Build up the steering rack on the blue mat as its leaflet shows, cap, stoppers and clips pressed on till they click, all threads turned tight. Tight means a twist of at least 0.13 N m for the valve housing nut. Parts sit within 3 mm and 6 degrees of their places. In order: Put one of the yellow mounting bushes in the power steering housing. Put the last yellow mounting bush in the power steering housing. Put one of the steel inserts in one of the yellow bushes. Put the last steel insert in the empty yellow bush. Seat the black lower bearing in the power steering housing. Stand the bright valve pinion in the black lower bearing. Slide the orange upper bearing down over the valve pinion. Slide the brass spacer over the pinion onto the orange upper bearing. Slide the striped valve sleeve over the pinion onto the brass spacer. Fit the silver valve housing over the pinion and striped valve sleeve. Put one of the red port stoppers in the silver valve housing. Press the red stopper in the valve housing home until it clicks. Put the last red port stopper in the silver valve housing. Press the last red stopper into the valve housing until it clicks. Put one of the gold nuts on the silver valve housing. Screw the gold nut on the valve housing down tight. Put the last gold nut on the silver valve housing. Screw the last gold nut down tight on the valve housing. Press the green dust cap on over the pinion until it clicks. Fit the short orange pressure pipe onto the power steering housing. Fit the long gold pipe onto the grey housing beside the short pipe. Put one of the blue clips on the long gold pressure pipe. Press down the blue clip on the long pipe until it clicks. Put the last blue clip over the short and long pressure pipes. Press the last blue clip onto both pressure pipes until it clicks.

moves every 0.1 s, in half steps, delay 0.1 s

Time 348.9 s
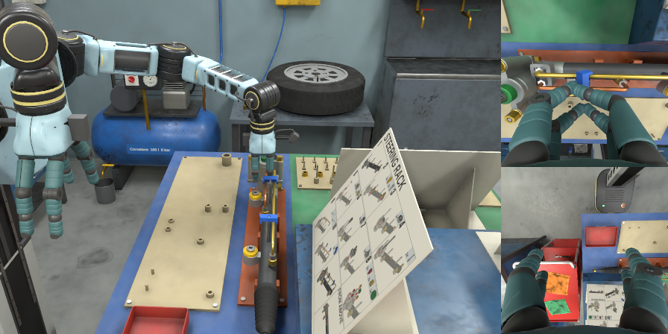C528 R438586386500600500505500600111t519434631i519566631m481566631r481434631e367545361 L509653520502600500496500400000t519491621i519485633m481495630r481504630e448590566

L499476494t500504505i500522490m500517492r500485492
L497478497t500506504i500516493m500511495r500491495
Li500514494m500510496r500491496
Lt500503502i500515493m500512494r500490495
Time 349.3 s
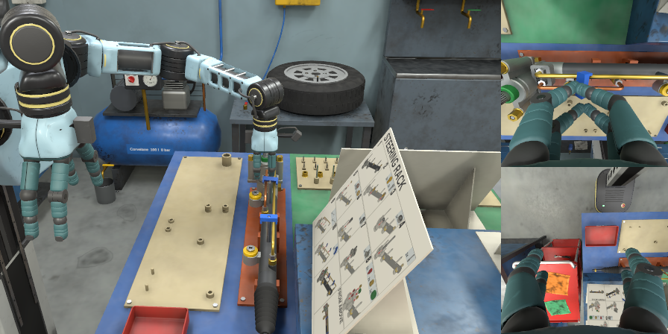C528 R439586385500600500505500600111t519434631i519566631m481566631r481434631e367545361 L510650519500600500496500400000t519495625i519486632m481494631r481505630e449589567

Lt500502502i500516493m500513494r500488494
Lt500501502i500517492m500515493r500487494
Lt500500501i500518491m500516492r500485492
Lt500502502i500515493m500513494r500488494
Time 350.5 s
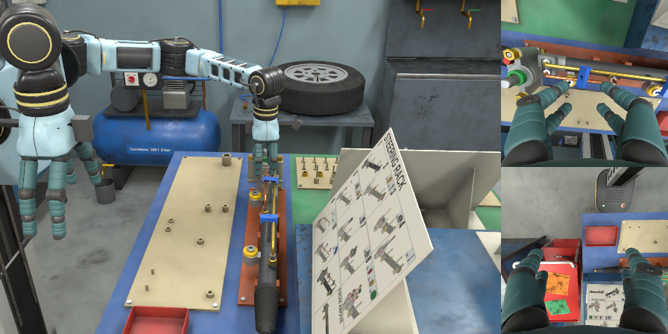C528 R438586385500600500505500600111t519434631i519566631m481566631r481434631e367545361 L509643519498600499507500400042t519529631i519471632m481473632r481527631e449586565

L502490494496428515500m500499500
L502494494494428513500t500499500
L504498495493428512500
L505500497491428511500r500499500
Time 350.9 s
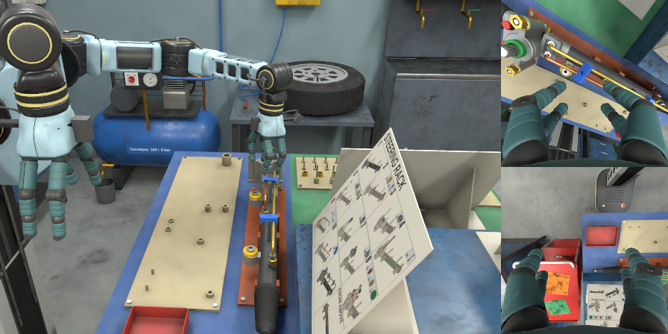C528 R438586385500600500505500600111t519434631i519566631m481566631r481434631e367545361 L510640517490599495548500412051t519534631i519466631m481466631r481534631e451586562

L505502497490428510500
L505504497488428511500
L507506498487428510500
L507510501487428507500i500501500
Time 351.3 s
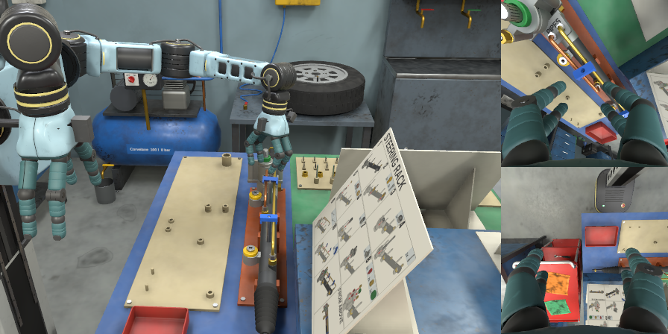C528 R438586385500600500505500600111t519434631i519566631m481566631r481434631e367545361 L511641516488598485578500437050t519533631i519466631m481466631r481533631e451587562

L506514502485428506500
L506516502486434504500
L503518503488444503500
L503516503490458502500
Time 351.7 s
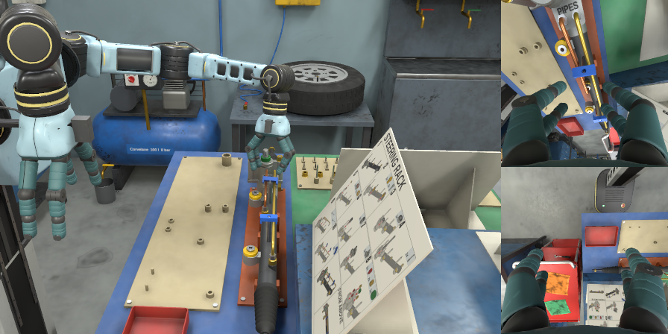C528 R438586385500600500505500600111t519434631i519566631m481566631r481434631e367545361 L512642515491597476594500467050t519533631i519467631m481466631r481533631e449590566

hold
L499504502497488500500
hold
hold
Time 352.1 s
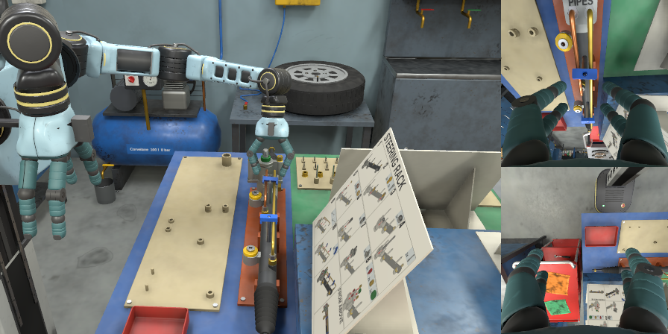C528 R438586385500600500505500600111t519434631i519566631m481566631r481434631e367545361 L513645516496595470599501488050t519533631i519467631m481466631r481533631e447591568

hold
hold
L499508502500502500500
L499516502500504500500
L496524502500506500500
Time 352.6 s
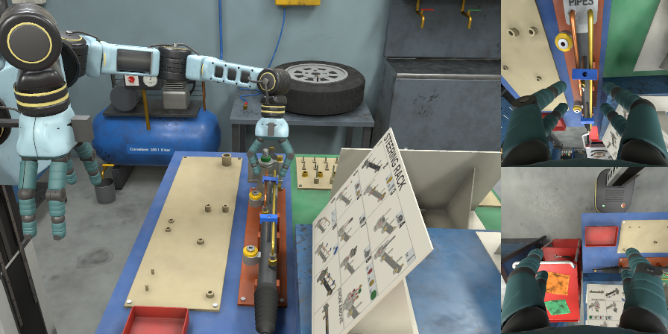C528 R438586385500600500505500600111t519434631i519566631m481566631r481434631e367545361 L513645516496595469599500489050t519533631i519467631m481466631r481533631e447592568

L496526502500508500500
L496528502
L496528502
L497522503
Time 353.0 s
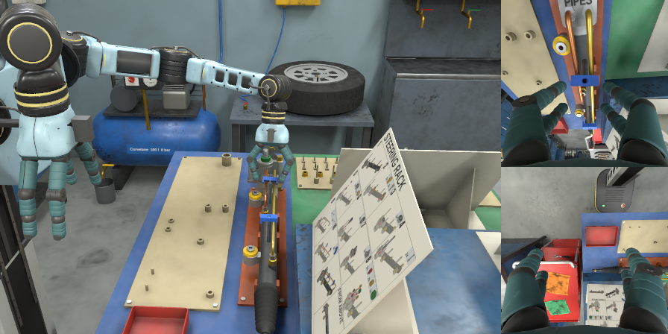C528 R438586385500600500505500600111t519434631i519566631m481566631r481434631e367545361 L513650516495595470599501485050t519533631i519467631m481466631r481533631e447593567

hold
hold
hold
L497500500
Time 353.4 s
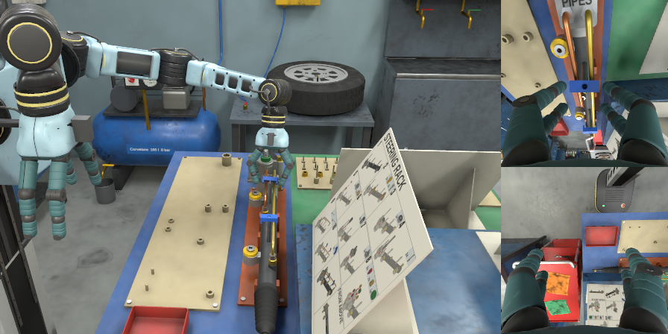C528 R438586385500600500505500600111t519434631i519566631m481566631r481434631e367545361 L513652516495595470599500485050t519533631i519467631m481466631r481533631e447594567

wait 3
Lt500495500i500505500m500505500r500495500
L497500500
Lt500495500i500505500m500505500r500495500
Lt500495500i500506500m500506500r500495500
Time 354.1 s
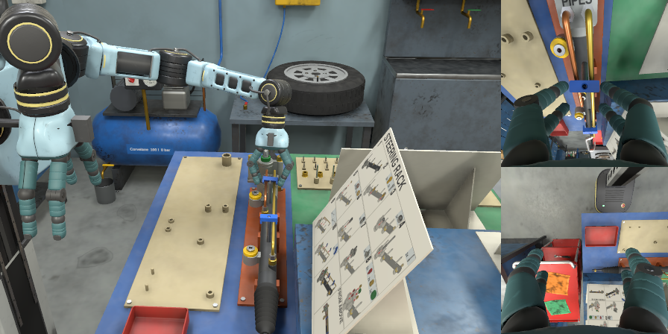C528 R438586385500600500505500600111t519434631i519566631m481566631r481434631e367545361 L513652516495595470599500485042t519529631i519471631m481470631r481529631e447594567

L497500503t500499500i500502500m500502500r500498500
Lt500494499i500509498m500509498r500491498
Lt500488496i500519494m500518494r500482494
Lt500482494i500527490m500526490r500474490
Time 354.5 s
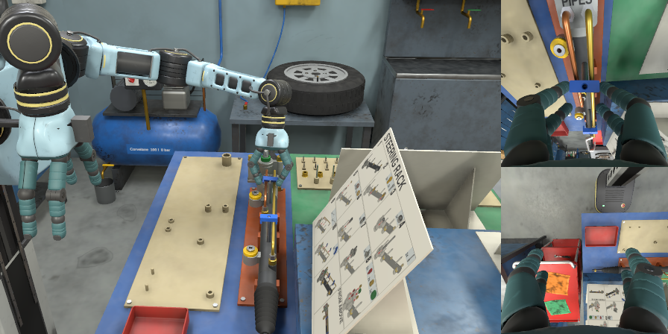C528 R438586385500600500505500600111t519434631i519566631m481566631r481434631e367545361 L513652516495595470599500485036t519526631i519474631m481476631r481524631e447594567

Lm500520492r500480492
Lt500485496i500524492m500510497r500490497
L497496500t500489498i500519495m500497503r500503503
L497492500t500492499i500514497m500493504r500507504
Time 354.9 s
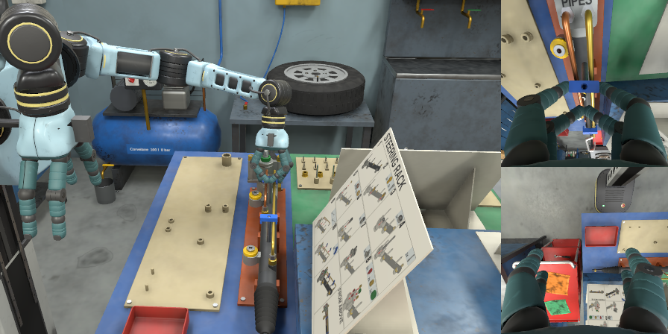C528 R438586385500600500505500600111t519434631i519566631m481566631r481434631e367545361 L513652516495595470599500485034t519524630i519474631m481493625r481506625e447594567

L497488500t500494499i500511497m500491503r500509503
L497486500504500498500t500495499i500509498m500490503r500510503
L498492496531496497500t500496499i500507498m500492502r500508502
L498500490562492493500i500506499m500493502r500507502
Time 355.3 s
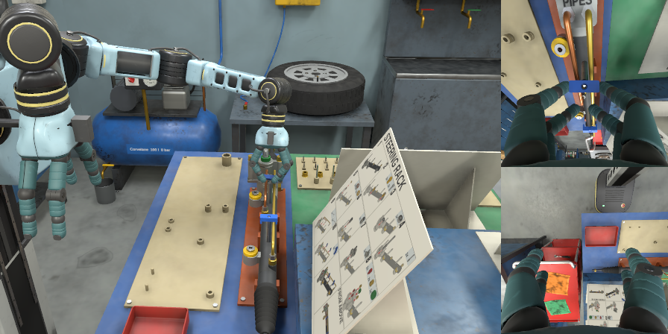C528 R438586385500600500505500600111t519434631i519566631m481566631r481434631e367545361 L513651516495596471599500485036t519525631i519474631m481484629r481515629e447594567

L498506486582490491500t500497499i500505499m500495501
L500508484587490490500i500506499m500497501
L502508488582490491500t500494499i500510498m500502499r500498499
L502508491573492489500t500491499i500514497m500507498r500493498
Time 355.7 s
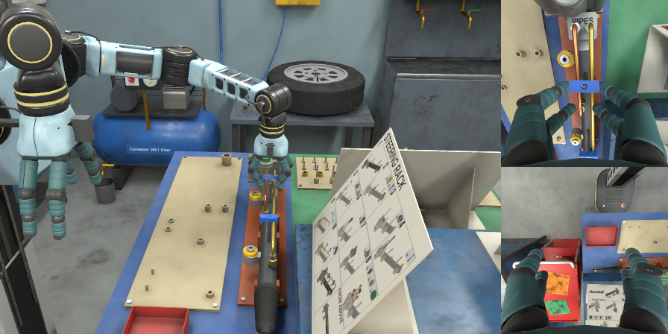C528 R438586386500600500505500600111t519434631i519566631m481566631r481434631e367545361 L513652515498600504599502489036t519526631i519473631m481479630r481520630e452590557

L501504496559494491500t500489498i500517496m500511497r500490497
L500502497545496492500t500490498i500516496m500507498r500493498
L497500500529496495500t500493498i500512497m500501500r500499500
Lt500494499i500510498m500496502r500505502
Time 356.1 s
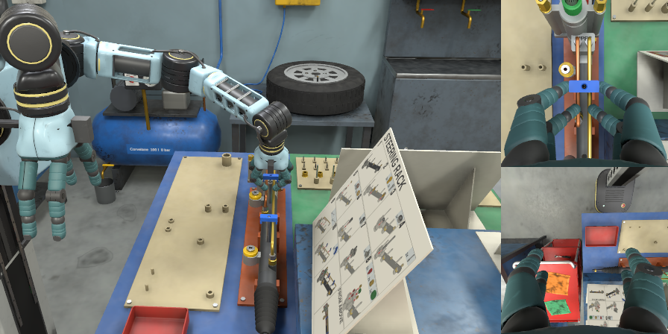C528 R438586385500600500505500600111t519434631i519566631m481566631r481434631e367545361 L514653514502593537600501494035t519525631i519474631m481486628r481513628e455589543

Lt500496499i500508498m500494502r500508502
Li500507499m500493502
Lt500497499i500506499r500505501
Li500504499r500503501
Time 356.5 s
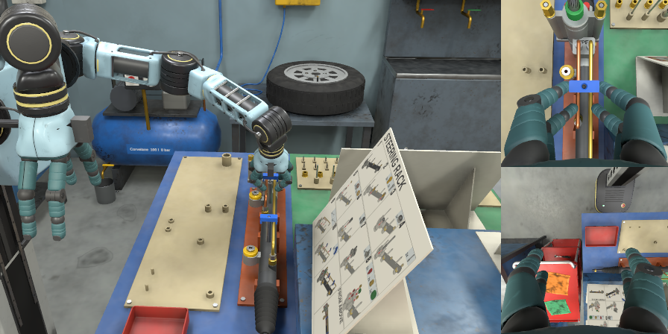C528 R438586385500600500505500600111t519434631i519566631m481566631r481434631e367545361 L514653514502590544600500495036t519525631i519473632m481481630r481519630e455589539

Lt500498500m500497501r500503501
Lt500497499i500506498m500499500r500501500
L497500500t500495499i500509498m500502499r500497499
L497502500t500494499i500509498m500503499
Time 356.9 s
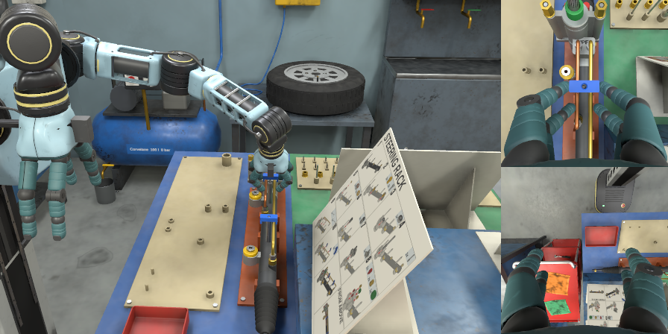C528 R438586385500600500505500600111t519434631i519566631m481566631r481434631e367545361 L514653514502590544600500495036t519526631i519473631m481479631r481522630e455589539

L496506502t500492498i500512497m500506498r500493498
L496508502t500492498i500513497
L496510502t500493498i500511497m500503499r500497499
L496512502t500494499i500510498m500501500r500500501
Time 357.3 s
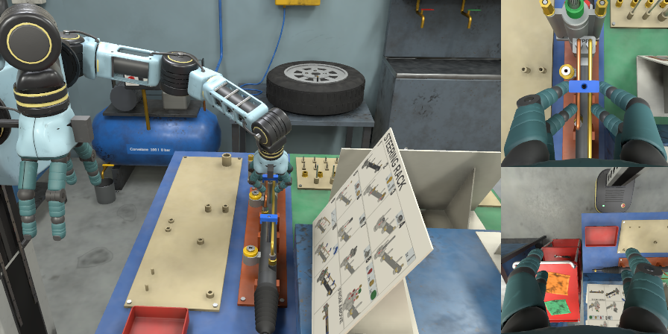C528 R438586385500600500505500600111t519434631i519566631m481566631r481434631e367545361 L513654514502590544600500495035t519525631i519474631m481482629r481518629e455589539

L497514503t500495499i500509498m500499500
L497514503r500499500
L499510502t500495499i500508498
Lm500501500
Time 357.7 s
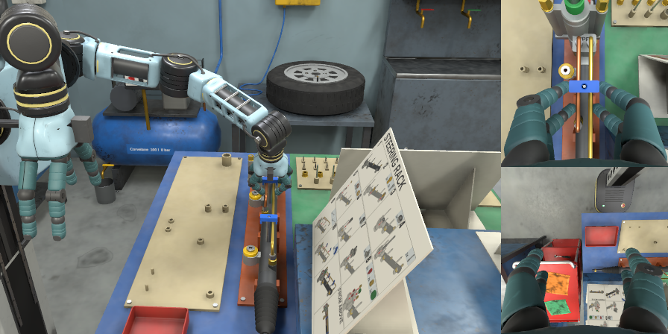C528 R438586385500600500505500600111t519434631i519566631m481566631r481434631e367545361 L513656514502590544600500495036t519525631i519474631m481480630r481519630e455590538

hold
Li500509498m500502500
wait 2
Lt500497499i500505499m500501500
Lt500501500i500500499m500499500
Lt500502500i500498500m500497500r500502500
Lt500504500i500496500m500495500r500505500
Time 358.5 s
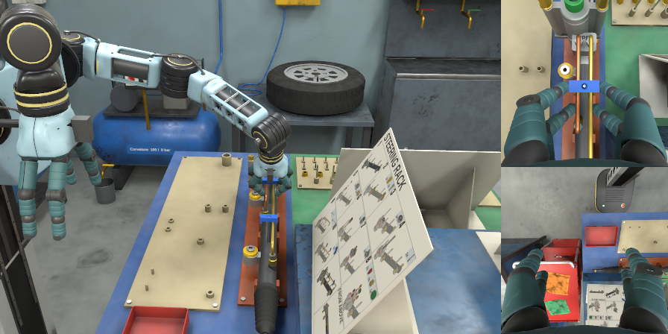C528 R438586385500600500505500600111t519434631i519566631m481566631r481434631e367545361 L513657514502590544600500495036t519526631i519473631m481481630r481518630e455590538

L497498503t500506500i500494500m500491500r500510500
L497498503t500504500i500495500m500492501r500510501
Li500499500m500493501r500508501
hold
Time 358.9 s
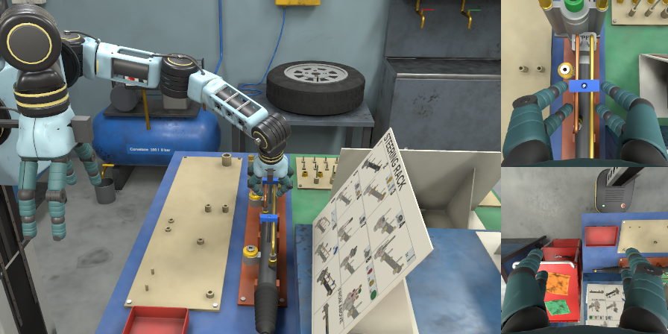C528 R438586385500600500505500600111t519434631i519566631m481566631r481434631e367545361 L513657514502590544600500495046t519531631i519469631m481475630r481524630e455590538

L497498503
L497496503
L497490503492500501500m500499500r500501500
L496482505476500501500
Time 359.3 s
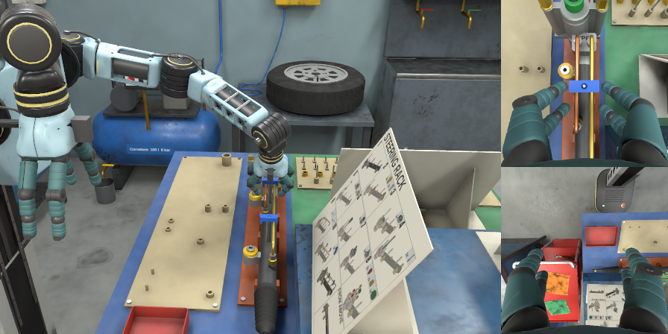C528 R438586385500600500505500600111t519434631i519566631m481566631r481434631e367545361 L513656514502590544600500495047t519531631i519469631m481470631r481530631e455590538

L498474506460500501500
L497468507449500503500
L497466510445500502500
L497466510442500502500
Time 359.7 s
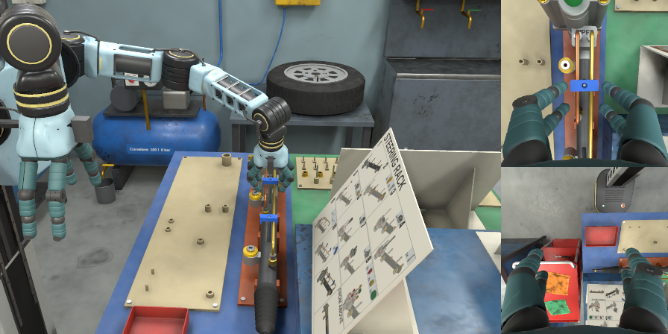C528 R438586385500600500505500600111t519434631i519566631m481566631r481434631e367545361 L513653514501597525600500495047t519531631i519469631m481469631r481531631e454589547

L498472509452500502500
L498480506468500502500
hold
hold
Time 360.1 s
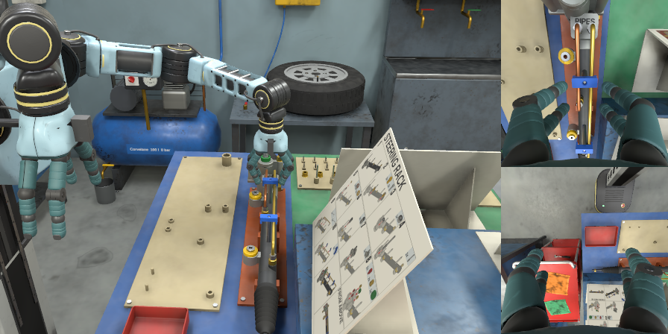C528 R438586386500600500505500600111t519434631i519566631m481566631r481434631e367545361 L513649514500600502600500495047t519531631i519469631m481469631r481531631e452589559

hold
hold
hold
L497500503496500499500t500488500i500512500m500512500r500489500
L497500503490500500500
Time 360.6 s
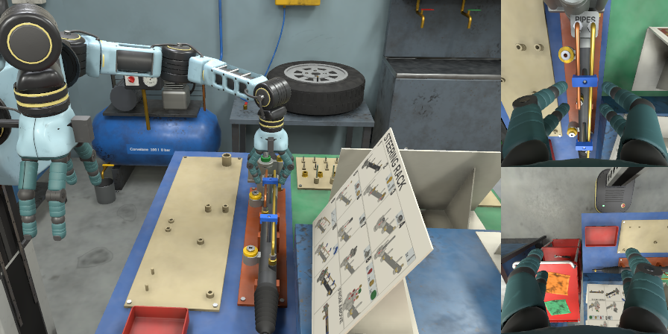C528 R438586385500600500505500600111t519434631i519566631m481566631r481434631e367545361 L513649514500600500600500495047t519531631i519469631m481469631r481531631e451589560

L497500503486500499500t500488500i500512500m500512500r500489500
L499498504484500500500t500488500i500512500m500512500r500488500
L499498504484500500500t500497500i500506500m500505500r500494500
L498498506483500502500t500493497i500511496m500511496r500489496
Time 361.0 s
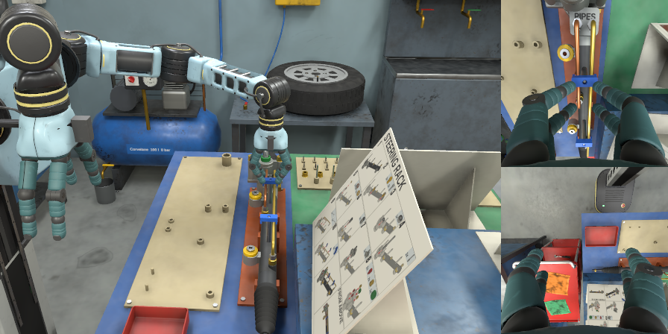C528 R438586385500600500505500600111t519434631i519566631m481566631r481434631e367545361 L513649514500600494600500495020t519517631i519482631m481482631r481519631e450590562

L498500506483500502500t500496500i500505500m500504500r500496500
L496500505484500500500r500497501
L497500503487500500500m500500502
L497502503t500493497i500512495m500512495r500489496
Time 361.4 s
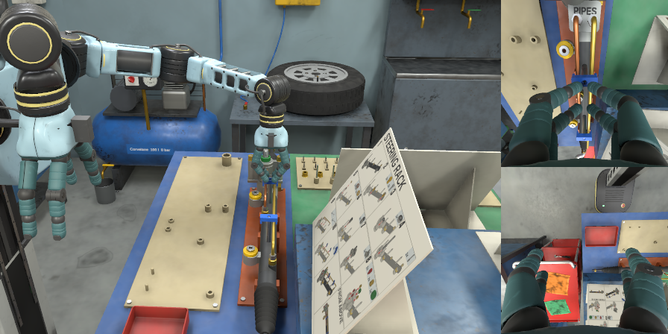C528 R438586385500600500505500600111t519434631i519566631m481566631r481434631e367545361 L513649515499599487600500495006t519512630i519489630m481489630r481511630e449591564

L499506502t500499500i500500501m500501500r500499500
L497506500i500498501
L497510500m500496502
L497512500t500502500
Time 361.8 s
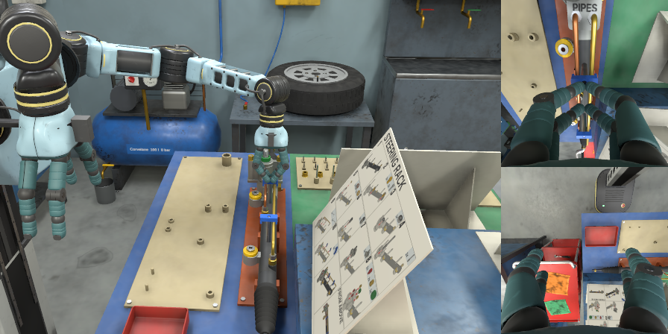C528 R438586385500600500505500600111t519434631i519566631m481566631r481434631e367545361 L513650515499598482600500495001t519509631i519492631m481492630r481509630e449592565

L496516502
L497522500t500502501i500497501
L499526502t500502501i500496501
L499528502i500495502
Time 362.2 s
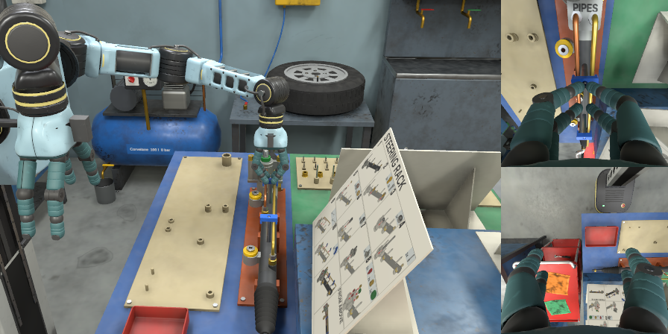C528 R438586385500600500505500600111t519434631i519566631m481566631r481434631e367545361 L513650515500599483600499495001t519510630i519492630m481490631r481510631e449592565

L499528502i500494502
Lt500502502i500494503
L499528502t500499500i500500501m500505498r500495498
Lt500495498i500508497m500512495r500488495
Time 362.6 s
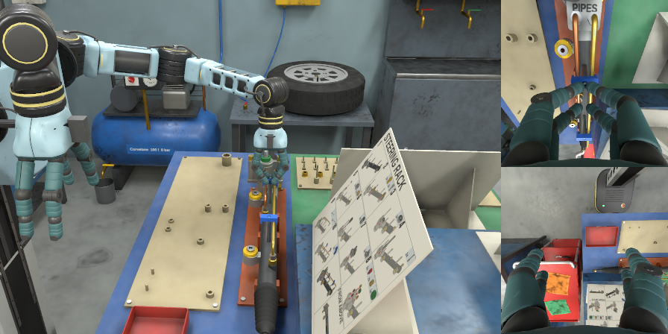C528 R438586385500600500505500600111t519434631i519566631m481566631r481434631e367544361 L513650515501599484600499495002t519510630i519492629m481490631r481510631e449592565

Lt500490495i500516492m500519490r500481490
Lt500489495i500517492m500517491r500483491
Lt500489496i500516492m500519489r500481489
L493522502t500487495i500519489m500523486r500477486
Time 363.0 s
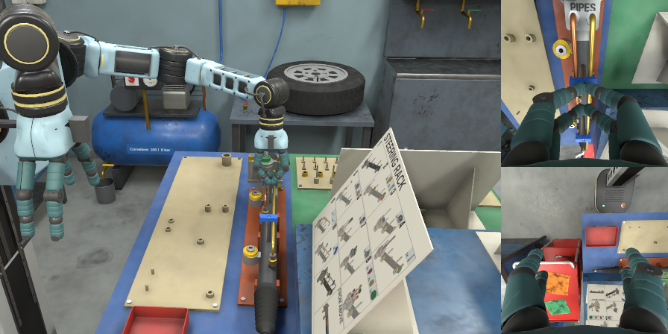C528 R438586385500600500505500600111t519434631i519566631m481566631r481434631e367545361 L514651515501599484600498495000t519507627i519496627m481494629r481506629e449592564

L493520502t500487495i500521488m500524485r500476485
L496508502t500497499i500509495m500512492r500488493
L499496502t500516504i500485503m500487501r500513501
L499482502t500530504i500468504m500470502r500531502
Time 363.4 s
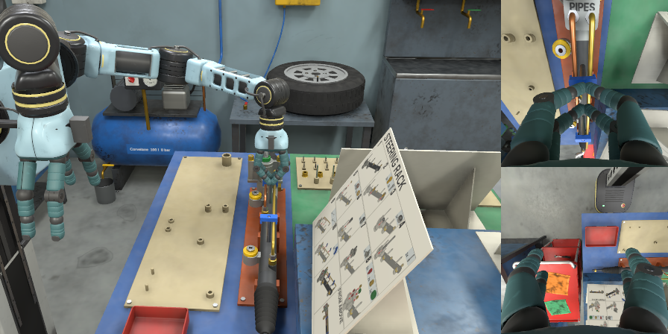C528 R438586385500600500505500600111t519434631i519566631m481566631r481434631e367545361 L514651515501599484600498495000t519507627i519496627m481495629r481505629e449592564

L500468503t500533504i500466504m500469503r500532503
L497454503t500528501i500469502m500476501r500524501
L493446505t500509500i500485500
L474450513500504500500t499500500i500495500
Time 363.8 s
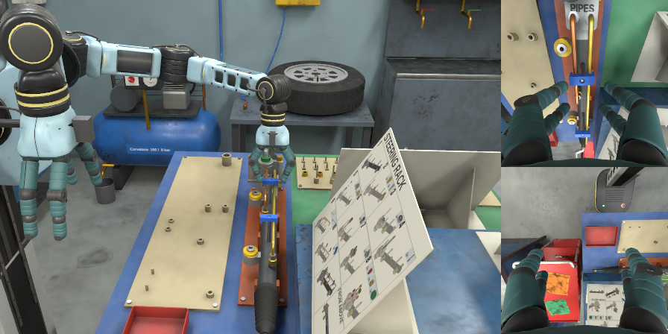C528 R439586385500600500505500600111t519434631i519566631m481566631r481434631e367545361 L514648515499599483600500495056t519538631i519466631m481467632r481533632e449591565

L454460525503510500500t500497500i500501500r500502500e483478543
L428474542506518499500
L405482557507522501500t500499500
L389490568508526499500
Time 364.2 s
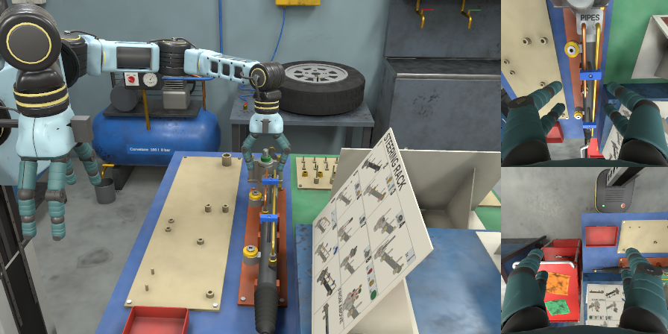C528 R438586385500600500505500600111t519434631i519566631m481566631r481434631e367545361 L510641517499599483600499492062t519539631i519461631m481462631r481538631e446587571

L381498571510528500500
L378502572510528500500
L378504572509528502500
L378506572509528502500
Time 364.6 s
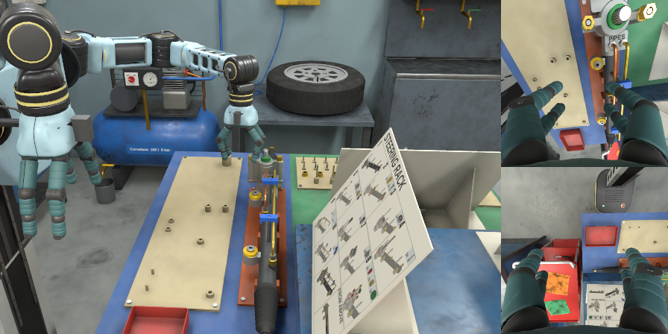C528 R438586386500600500505500600111t519434631i519566631m481566631r481434631e367545361 L494640527499599488598498479060t519538631i519462631m481462631r481538631e436586586

L377510573510530500500
L377512573508530499500
L377512573508530499500
L378514572508528499500
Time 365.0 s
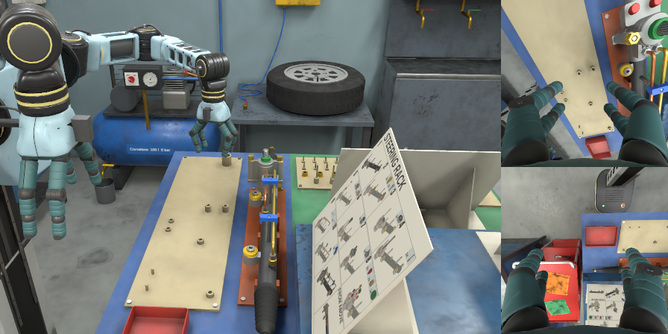C528 R438586385500600500505500600111t519434631i519566631m481566631r481434631e367545361 L474641539499600494593498463060t519538631i519462631m481462631r481538631e420584598

L384516568508526499500
L402520558508522499500
L424520544506518499500
L452514528
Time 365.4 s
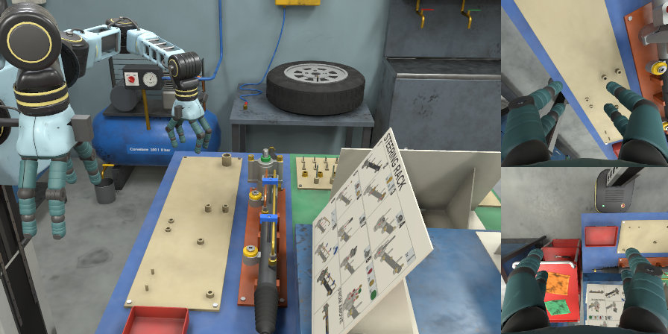C528 R438586386500600500505500600111t519434631i519566631m481566631r481434631e367545361 L456643550501600498586499450060t518538631i519462631m481462631r481538631e402580605

hold
hold
hold
hold
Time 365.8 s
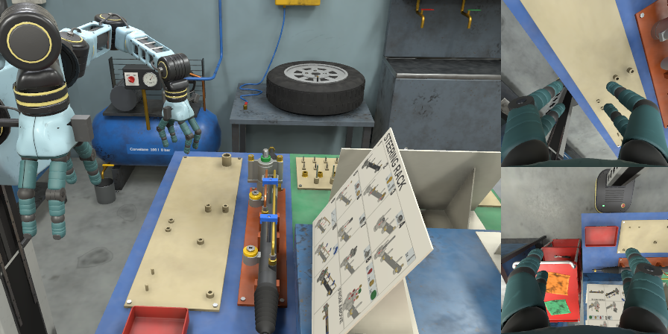C528 R438586386500600500505500600111t519434631i519566631m481566631r481434631e367545361 L450645554501600499584499446060t518538631i519462631m481462631r481538631e395578606

L497500500
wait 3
L498500499
hold
hold
L497500500
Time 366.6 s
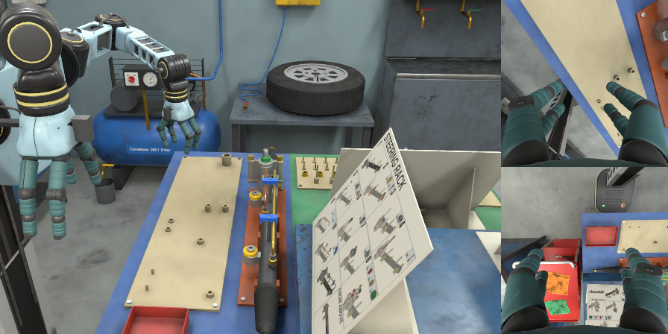C528 R438586386500600500505500600111t519434631i519566631m481566631r481434631e367545361 L450645554500600500584500446060t518538631i519462631m481462631r481538631e396578606

hold
hold
hold
hold
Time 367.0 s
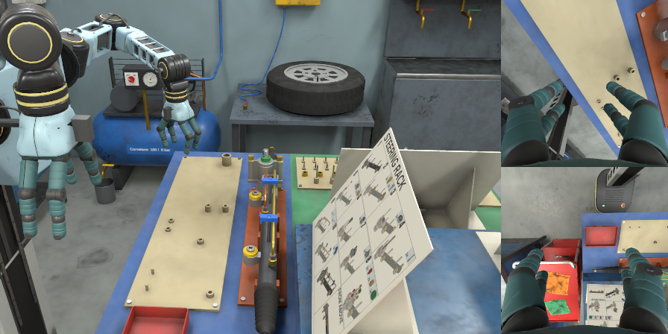C528 R438586386500600500505500600111t519434631i519566631m481566631r481434631e367545361 L450645554500600500584500446060t519538631i519462631m481462631r481538631e396578606

hold
hold
hold
hold
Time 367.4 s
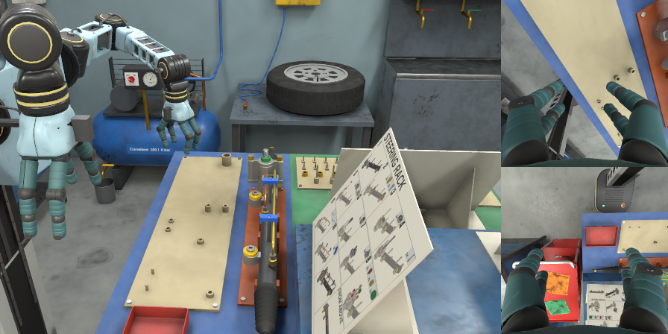C528 R438586386500600500505500600111t519434631i519566631m481566631r481434631e367545361 L450645554500600500584500446060t518538631i519462631m481462631r481538631e396578606

done
